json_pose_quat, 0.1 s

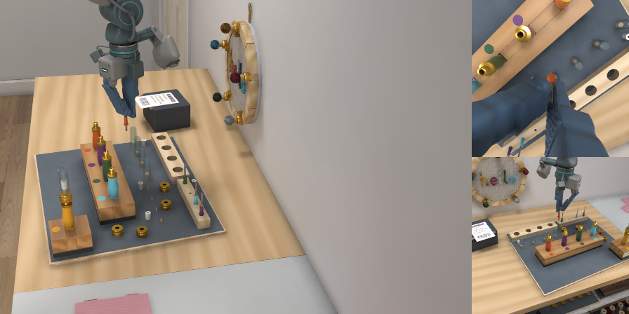R 525 288 191, 1 0 -100, 68 73 1, 2. Base. Camera 625 -1000 822, 11 86 -51, 99 -10 4
{"arm": {"position": [0.525, 0.288, 0.191], "rotation": [0.005, 0.367, 0.930, 0.003], "gripper": 0.002}, "base": [0.000, 0.000, 0.000]}

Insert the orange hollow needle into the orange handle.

{"arm": {"position": [0.489, 0.316, 0.200], "rotation": [0.001, 0.367, 0.930, 0.003], "gripper": 0.000}}
